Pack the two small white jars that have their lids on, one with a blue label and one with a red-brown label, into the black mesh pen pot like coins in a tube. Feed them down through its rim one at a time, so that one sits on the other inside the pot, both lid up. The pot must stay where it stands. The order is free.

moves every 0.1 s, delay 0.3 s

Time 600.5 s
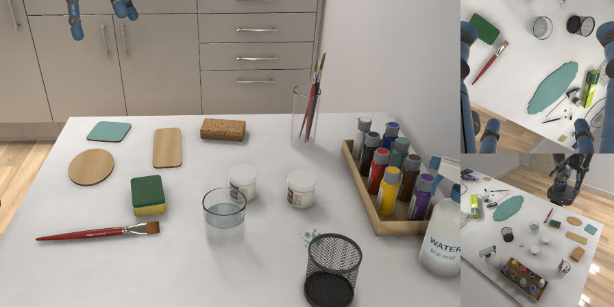C534 R460551433537590475512469406150t500414647i586500647m500586647r414500647e387516375

hold
R504506501502502499500t500506500i494500500m500494500r506500500
R512515503506504496500t500512500i489500500m500489500r511500500
R521527504510507494500t500511500i489500500m500489500r511500500
R528537506514510491500t500509499i490500499m500490499r510500499
R532543506516512490500t500506500i489500500m500489500r511500500
R534545507517512489500t500505500i491500500m500490500r510500500
R535547507518512489500t500505500i495500500m500495500r505500500
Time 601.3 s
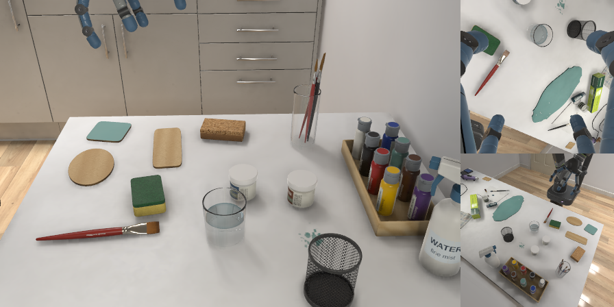C534 R464555434539590478507474404134t500425647i575500647m500575647r425500647e388517374

R534547507518512488500t500505500i500500499m500500499r500500499
R534548507518512488500t500506501i485500500m500485500r515500500
R533548506518512488500t500499500i498500500m500499500r501500500
R533549506518512489500t500500499i499500500m500499500r501500500
R532549506518512489500t500501499i506500500m500506500r494500500
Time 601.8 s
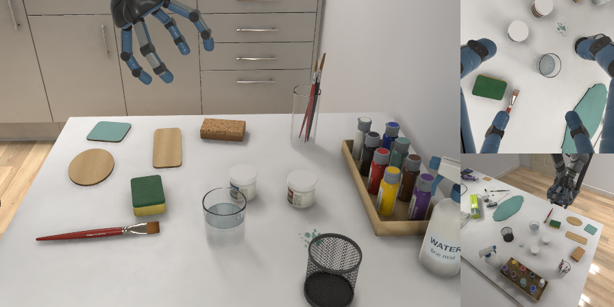C534 R479575437551586492485500401113t500435647i564500646m500564646r436500646e391520370

R532549506518512488500t500502500
R532550506518512488500i502500500
R531550506518512488500
R531550506518512489500
R527545505516511490500
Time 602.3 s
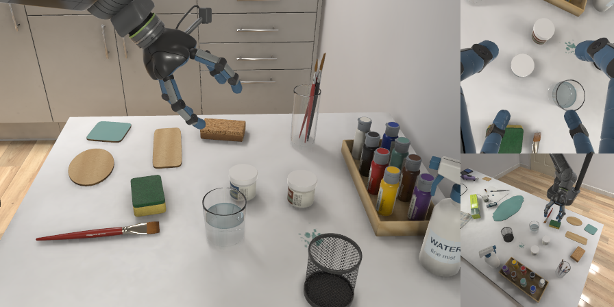C534 R492593439562578501471524407109t500437646i562500647m500562647r438500647e397523369

R523538504513509491500
R516527503509506493500
R509515502
hold
hold
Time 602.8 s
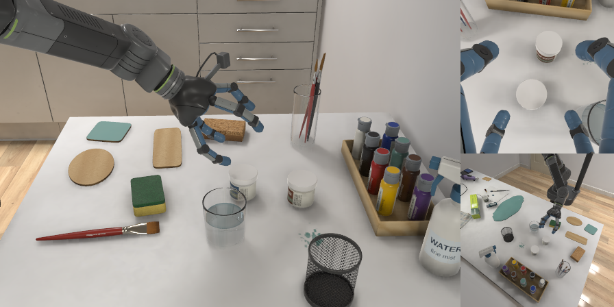C534 R505613442575566507462551423110t500437647i563500647m500563647r437500647e407530372

hold
R501502500
R504511502501500500500
R509522504e518521497
R512532505e526533495
R514535506t500503500i498500500m500498500r502500500e527536497
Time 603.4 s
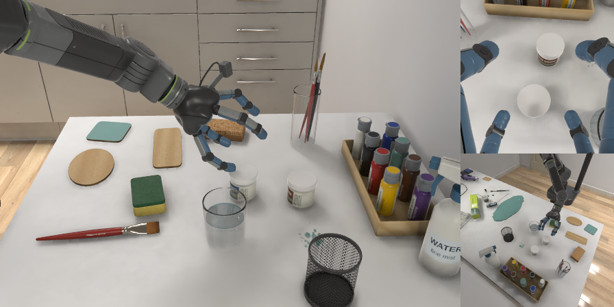C534 R507616442576564508462554425110t500437647i563500647m500563647r437500647e410533372

R512531505t500504500i496500500m500496500r504500500e522532498
R509524504t500507500i491500500m500491500r509500500e517526499
R505515502t500499500i499500500m500499500r501500500e510517498
Rt500503500i495500500m500495500r505500500
Rt500498500i503500500m500503500r497500500
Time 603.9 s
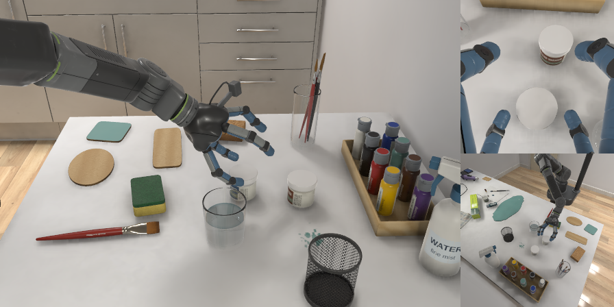C534 R511626444576564508462554425108t500439647i562500647m500562647r438500647e419544371

Rt500501500i498500500m500498500r502500500
Rt500504500i495500500m500495500r505500500
Ri495500500m500496500r504500500
Rt500505500i495500500m500495500r505500500
Rt500505500i496500500m500495500r504500500
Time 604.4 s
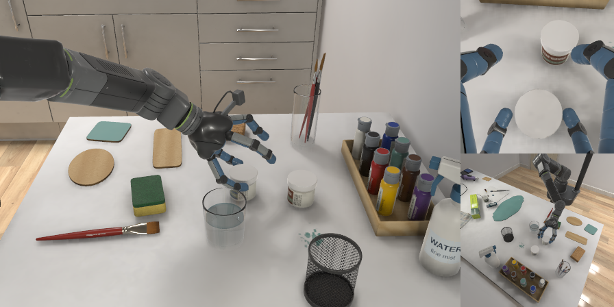C534 R513631445576564508462555425099t500442647i557500647m500557647r443500647e422548370

Rt500501500i499500500m500500499r501500500
Rt500502499i495500499m500495499r505500499
Rt500505499i491500499m500490499r510500499
Rt500508499i488500498m500486499r513500498
hold
Rt500498501i506500501m497500500r499503500
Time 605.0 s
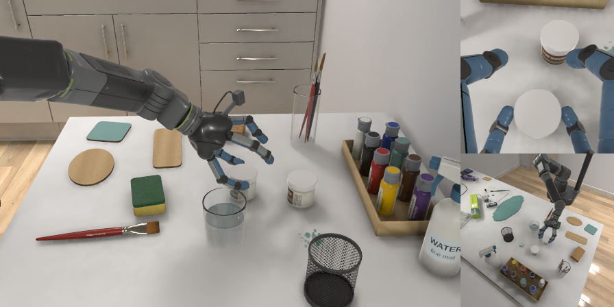C534 R512631445576564508462555425089t500448647i550500647m500553646r448500647e422548370

Rm496502500
Rm495502500r498505500
Rm496500500r500504500
Rm497498500r502503500
hold
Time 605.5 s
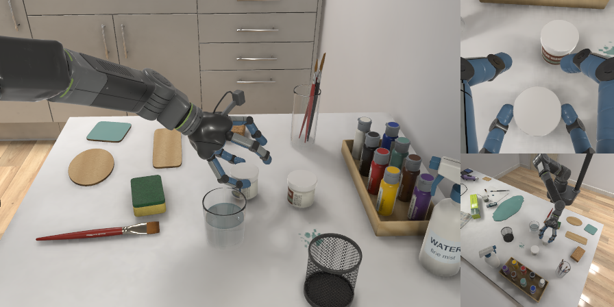C534 R512631445576564508462555425082t500452647i546500646m502550647r449498646e422548370

Rm498496500r503502500
R500494500r504502500
R500483500m498495500r505502500
R500468499500501500500m498495499
R501452496500502500500m498494499r506502500
R504445487500503500500m498494499
